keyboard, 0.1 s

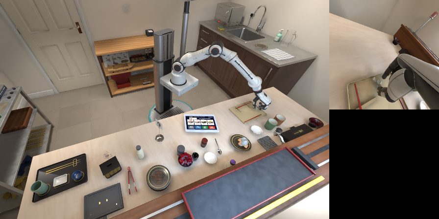R 857 952 949, -1 100 0, 91 1 -41, 16, tips 21 40 176, 22 93 178, 9 62 106, -16 57 93, -31 55 84. Base. Camera 985, 0 72 70, 100 0 0

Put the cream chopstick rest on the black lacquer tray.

> f1
